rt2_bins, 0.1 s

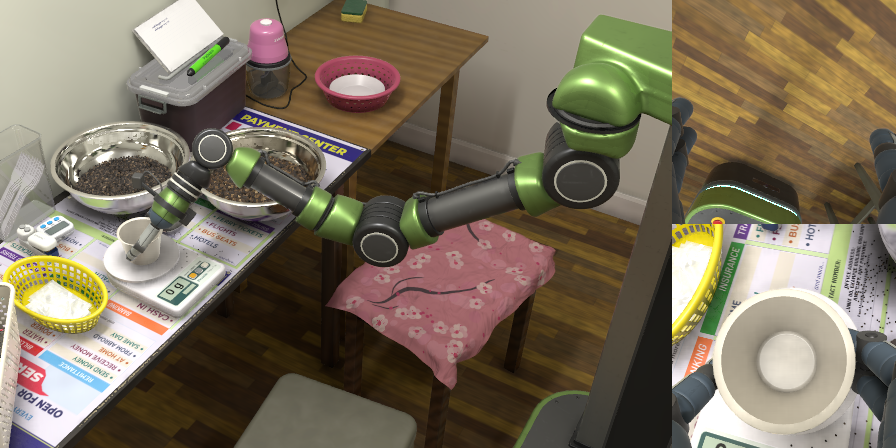R 381 -928 821, 18 -56 -81, -95 -31 0, 67, tips 0 -43 146, 12 42 147, -12 40 147. L 718 221 561, 3 -1 -100, 45 -89 2, 126, tips 0 75 145, 12 -74 147, -12 -74 147. Camera 1275 26 1881, -67 -40 -63, -52 85 1

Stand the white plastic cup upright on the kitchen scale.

0 128 128 128 128 128 128 150 128 128 128 128 128 128 128 128 128 128 128 128 128 128 128 0 128 128 128 128 128 128 128 128 128
